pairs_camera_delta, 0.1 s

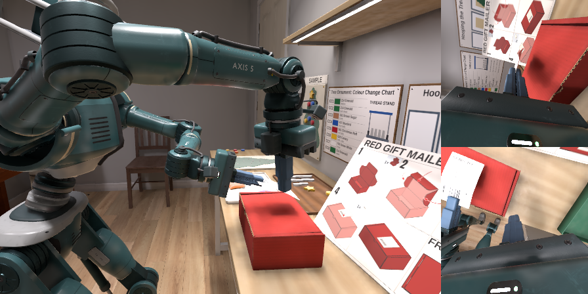R 128 75 497, 10 95 28, 60 17 -78, 0. L 97 87 645, 97 22 10, -23 96 17, 0. Base. Camera 398, -1 -98 -22

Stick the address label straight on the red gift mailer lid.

R: position x=+16 y=+8 z=+38 rotation rx=+0.5 ry=+8.0 rz=+0.8 | L: position x=+4 y=+27 z=+10 rotation rx=+0.5 ry=+0.6 rz=-0.3 grip=-1 | base forward=+0 left=+0 turn_left=+0.0
